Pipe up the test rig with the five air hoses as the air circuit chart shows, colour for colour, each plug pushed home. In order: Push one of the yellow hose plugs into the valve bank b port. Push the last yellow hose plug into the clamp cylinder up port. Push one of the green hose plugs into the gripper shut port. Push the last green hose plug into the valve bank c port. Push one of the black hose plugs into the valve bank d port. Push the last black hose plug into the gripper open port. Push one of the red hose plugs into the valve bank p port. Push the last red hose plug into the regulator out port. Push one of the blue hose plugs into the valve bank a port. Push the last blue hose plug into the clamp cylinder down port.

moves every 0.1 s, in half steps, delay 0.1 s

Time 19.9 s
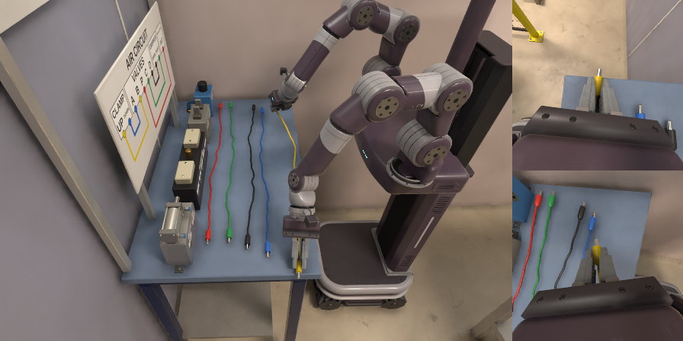C544 R519680524474580554592503540014e578581501 L529696357495575434400501509013e570593405

R464484415492470502500 L480426512498522494500
R464484415492470502500 L468448509496530492500
R462484413492468502500e488488476 L454462509496536490500e508488504
R462486415492468502500 L448468509496536490500
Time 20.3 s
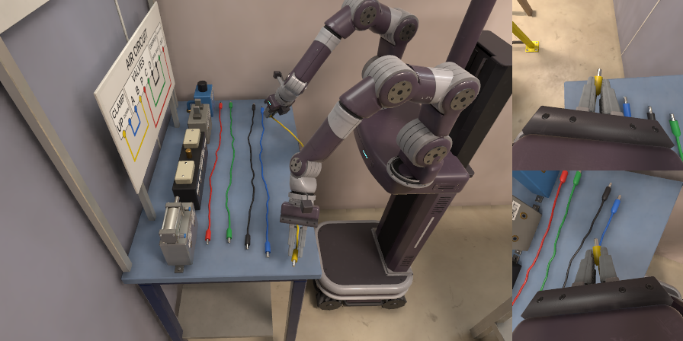C544 R511677506463582543581506558014e577579496 L523683359486574434404506527013e574586407

R464486415492468502500 L448470511496536490500
R464488413492468502500 L448472511496538492500
R462486413492468502500 L446474511498538492500
R464490413494470502500 L446478511498538490500
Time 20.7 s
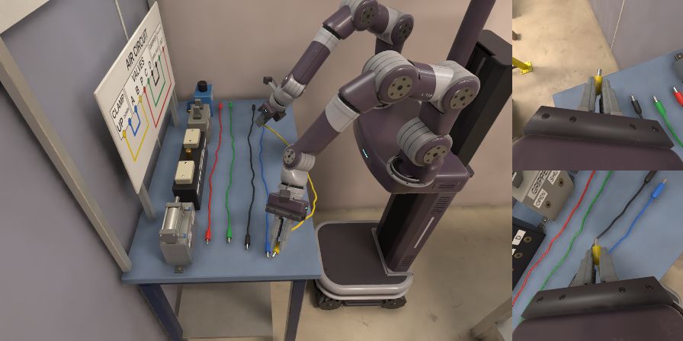C544 R502674488453583530565510575014e574579491 L512677361474573437416514552013e573583407

R464494413494470502500 L446482513496538490500
R464496415494468502500 L446486513496538492500
R464498415494468506500 L448490511494536494500
R462500415496470510500 L452494511492536498500
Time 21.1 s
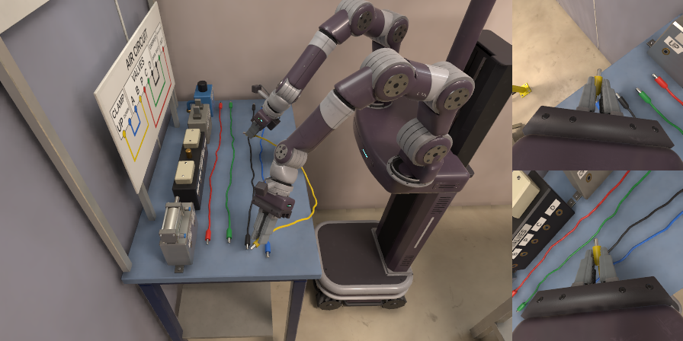C544 R494674470448584516547513587014e570581486 L499674363463574444434521572013e569583406

R462504413496472512500 L454500511492538500500
R462506415498472510500 L454504509492538500500
R464510415498470510500 L454508509490538500500
R462512415498470512500 L452512513490538500500
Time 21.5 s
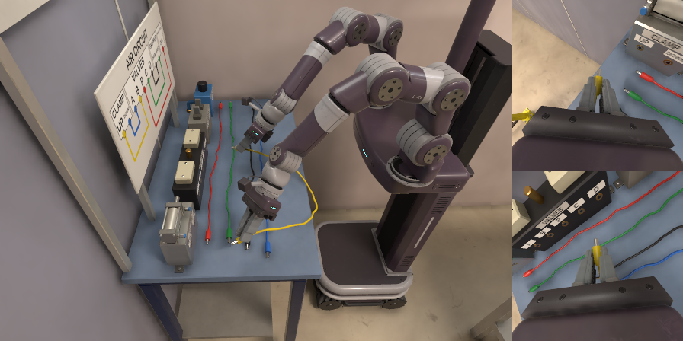C544 R485675451441580503527517595014e565587479 L489675365450572452457528586013e567586404

R464512415496472512500 L454514513490536500500
R464512419496472512500 L452514513490536500500
R463516433498476510500 L452518511492534500500
R463522453498480508500 L454522511492530500500
